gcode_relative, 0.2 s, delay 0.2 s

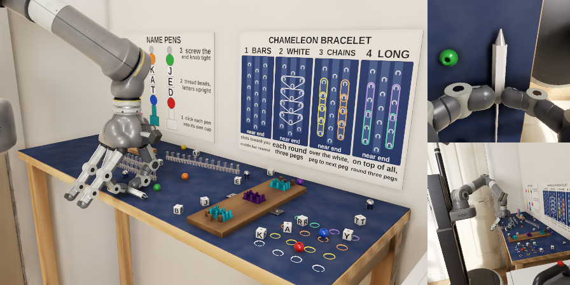R 390 -74 6, -5 1 -100, -99 13 5, 5, tips 0 -16 159, 30 125 157, 0 12 161, -30 121 160. Base. Camera -156 -706 336, 78 57 -26, 59 -81 0

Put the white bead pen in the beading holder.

G91 G1 X5.4 Y5.2 Z9.1 A0.0 B0.0 C0.0 S0.0
M100 (thumb) 0.0 1.6 -0.3
M100 (index) 0.0 -5.1 3.9
M100 (middle) 0.0 -1.6 -0.2
M100 (ring) 0.0 -4.9 4.5
